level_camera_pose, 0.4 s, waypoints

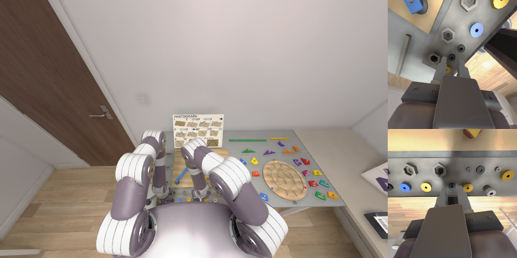R 37 914 227, 0 100 0, 98 0 20, 28. L -176 914 228, 0 100 1, 42 1 -91, 29. Base. Camera 955, 0 74 67, 100 0 0
R509729307500600500598500520028 L456729307500600501542501409029 B500500500

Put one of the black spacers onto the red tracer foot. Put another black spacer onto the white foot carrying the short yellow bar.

R509736307 L456736307500600501542501409029
